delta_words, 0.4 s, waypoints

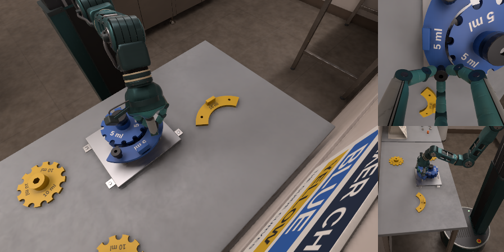R -116 477 303, 0 100 0, -27 0 96, 21, tips 0 -18 152, 16 9 152, -16 9 152. Base. Camera 575, -3 85 53, 100 3 0

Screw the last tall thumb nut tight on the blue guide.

R right 0 cw 43 close 17t500519489i476485483m526485482 B500500500
